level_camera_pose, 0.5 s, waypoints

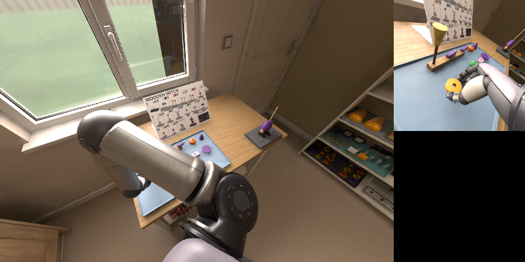R -226 649 287, -29 91 28, 70 0 72, 21, tips 13 16 104, 13 61 105, 5 37 56, -8 34 51. Base. Head -61 49. Camera 719, 0 75 66, 100 0 0
R443662322471591528570500572021t500500500i500500500m500500500r500500500 B500500500 E500500

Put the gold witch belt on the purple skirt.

R443658322471591528570500572006t500507499i500495499m500500499r500501498 E501500
